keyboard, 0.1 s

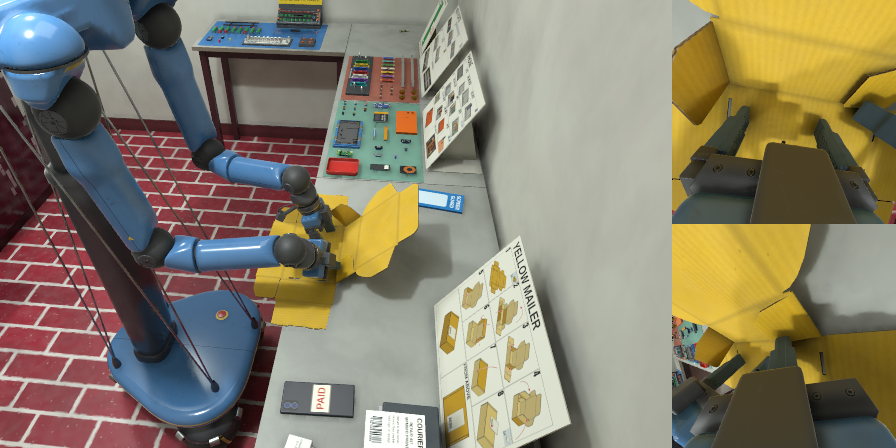R -9 945 896, 45 75 49, -10 59 -80, 0. L -29 954 1003, 35 93 -5, -13 0 -99, 94. Base. Camera 1773, 0 66 75, 100 0 0

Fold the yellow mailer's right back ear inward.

-
